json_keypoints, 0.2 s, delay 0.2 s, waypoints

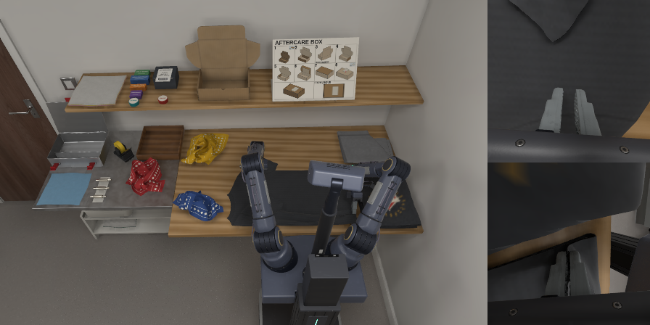R 341 -269 831, -57 1 -82, -82 0 57, 3. L 558 239 862, -9 0 -100, 1 100 0, 13. Base. Camera -720 259 2449, 66 3 -75, 1 -100 -3
{"right": {"points": [409.7, -270.0, 929.1, 350.2, -269.0, 824.3, 331.6, -268.9, 837.3]}, "left": {"points": [568.5, 239.0, 981.5, 558.2, 255.9, 861.9, 557.7, 222.4, 861.9]}, "base": [0.0, 0.0, 0.000]}

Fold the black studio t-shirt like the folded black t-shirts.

{"right": {"points": [424.0, -268.9, 939.8, 374.8, -268.0, 827.9, 336.3, -267.6, 854.6]}, "left": {"points": [569.4, 238.9, 981.3, 558.1, 256.0, 861.9, 557.6, 222.5, 861.8]}, "base": [-0.3, 0.0, 0.000]}
